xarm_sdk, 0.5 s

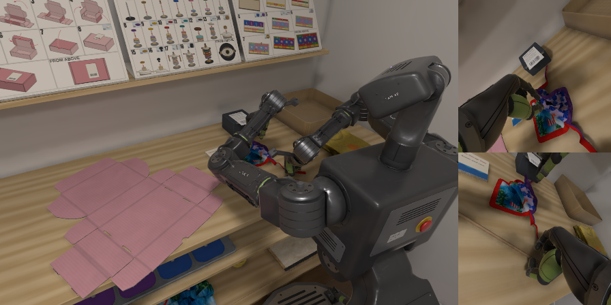R 395 -21 765, 0 1 -100, 91 -42 0, 10, tips 18 29 107, 18 65 108, 6 44 74, -10 40 66, -21 39 60. L 577 13 859, 1 0 -100, -100 -4 0, 0, tips 20 -36 125, 21 -59 126, 5 -38 67, -10 -38 58, -21 -38 55. Base. Camera -291 546 1466, 75 -34 -57, -40 -91 2
right.set_servo_cartesian([395.0, -20.7, 765.3, -180.0, -0.7, 65.3])
right.set_gripper_position(87)
right.move_thumb(17.8, 29.2, 106.6)
right.move_index(17.5, 64.5, 107.9)
right.move_middle(6.4, 43.5, 74.3)
right.move_ring(-9.7, 40.0, 66.1)
right.move_little(-21.4, 39.1, 59.9)
left.set_servo_cartesian([577.4, 13.1, 859.4, -179.7, -0.2, -87.6])
left.set_gripper_position(0)
left.move_thumb(20.2, -35.9, 125.0)
left.move_index(21.1, -59.5, 125.6)
left.move_middle(5.4, -37.7, 67.1)
left.move_ring(-10.1, -37.6, 58.4)
left.move_little(-21.2, -37.5, 54.8)
base.move(0.0, 0.0, 0.0)

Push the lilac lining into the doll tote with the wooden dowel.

right.set_servo_cartesian([392.3, -19.1, 747.0, -180.0, -0.7, 65.4])
right.set_gripper_position(92)
right.move_thumb(18.1, 29.0, 106.3)
right.move_index(17.6, 64.5, 108.4)
right.move_middle(6.6, 43.7, 74.7)
right.move_ring(-9.3, 40.0, 65.8)
right.move_little(-21.1, 38.9, 60.3)
left.set_servo_cartesian([577.4, 13.3, 859.3, -179.7, -0.2, -87.6])
left.move_thumb(20.1, -36.2, 125.0)
left.move_index(21.1, -59.7, 125.7)
left.move_middle(5.4, -37.2, 67.5)
left.move_ring(-10.3, -37.5, 58.5)
left.move_little(-20.1, -36.8, 55.5)
